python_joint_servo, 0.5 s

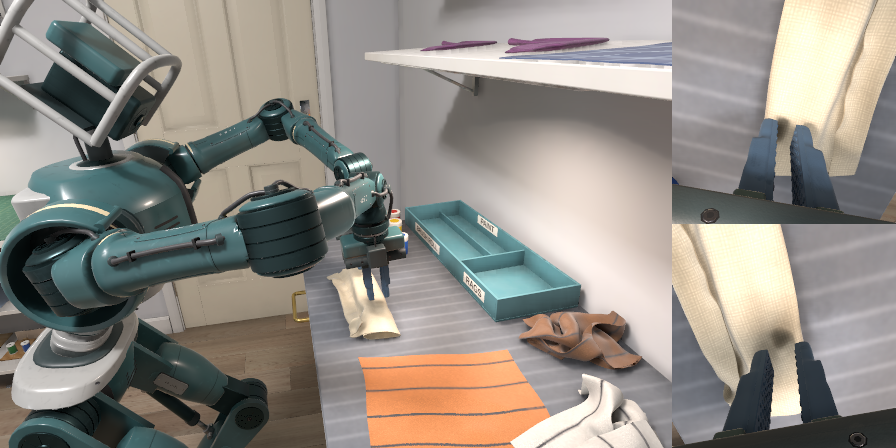R joints 105 25 -107 93 100 -77 -24, 487 -76 54, 7 2 -100, 100 0 7, 18. L joints 109 18 -112 90 106 -73 -23, 485 46 55, 7 -1 -100, -100 -1 -7, 12. Torso joints 267. Base. Camera 345 -774 498, 9 92 -39, 99 -13 -7
right.servo_j([1.838, 0.428, -1.862, 1.628, 1.745, -1.340, -0.419])
right.gripper.move(0.018)
left.servo_j([1.911, 0.310, -1.960, 1.572, 1.845, -1.272, -0.395])
left.gripper.move(0.012)
torso.move(0.267)
base.move(0.000, 0.000, 0.000)

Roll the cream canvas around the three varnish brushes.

right.servo_j([1.834, 0.528, -1.862, 1.678, 1.760, -1.370, -0.471])
right.gripper.move(0.070)
left.servo_j([1.907, 0.386, -1.964, 1.628, 1.853, -1.291, -0.418])
left.gripper.move(0.067)
